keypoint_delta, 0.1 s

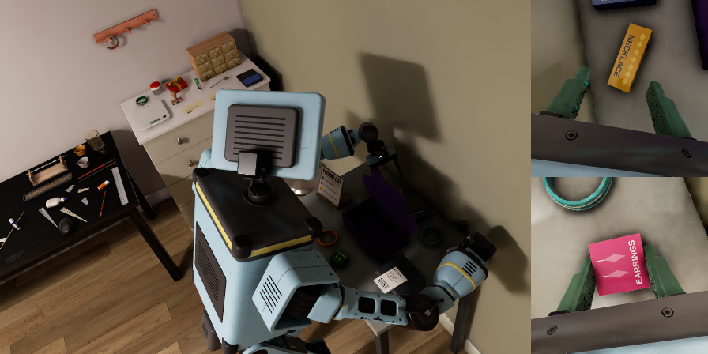R 360 1377 859, -14 87 47, 96 2 27, 51. L 216 1296 1185, 33 84 -43, -94 32 -10, 63. Base. Camera 1392, -16 70 70, 98 22 0

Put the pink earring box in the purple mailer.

R500500500504500501495499499 L507501490494494490495506505 B500500500
